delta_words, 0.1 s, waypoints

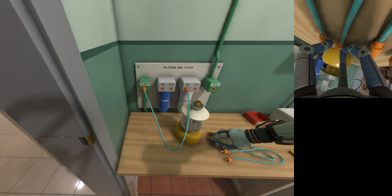R 371 504 316, -56 75 36, -55 -1 -83, 19, tips 0 -36 147, 5 3 144, -10 5 147. Base. Camera 523, 0 57 82, 100 0 0

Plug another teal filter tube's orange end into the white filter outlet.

R right 1 down 4 tipaway 0t500500500i499500500m500500500 B500500500
